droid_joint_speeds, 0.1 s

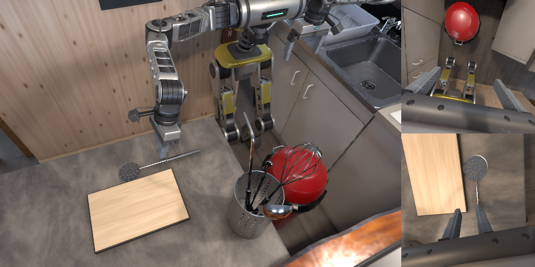R joints 112 66 -110 61 -95 86 79, 488 -586 102, 11 -24 -96, -99 -10 -9, 28. L joints 118 10 -84 95 -61 98 -92, 340 -27 217, 0 0 -100, 0 -100 0, 110. Torso joints 402. Camera 938 -649 759, -56 24 -79, 36 93 3

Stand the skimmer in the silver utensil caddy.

[-0.37, -0.20, 0.11, -1.06, 0.48, 0.03, -0.61, 0.74, 0.00, 0.01, 0.00, 0.02, 0.00, 0.00, 0.00, 0.00, 0.000]
